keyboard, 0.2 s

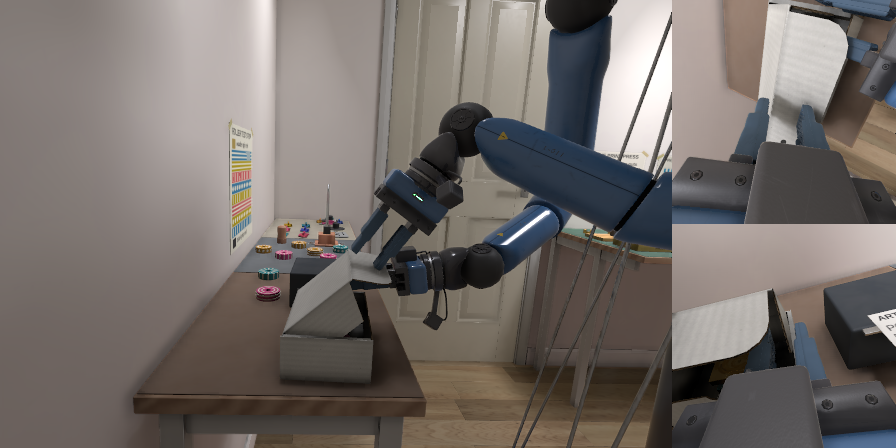R 39 206 621, -99 16 5, 6 4 100, 24. L 56 134 532, -57 82 1, 82 57 -2, 32. Base. Camera 1077, 1 17 99, 100 -4 0

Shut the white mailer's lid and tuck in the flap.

R> d1
